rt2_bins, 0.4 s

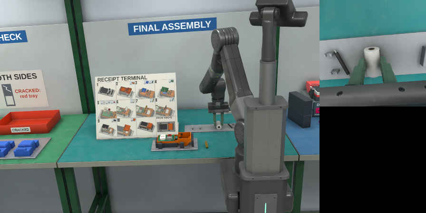R 524 99 31, 0 0 -100, 1 100 0, 28. Base. Camera -1277 261 840, 93 8 -36, 6 -100 -7

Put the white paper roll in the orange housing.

0 125 132 167 128 128 128 197 128 128 128
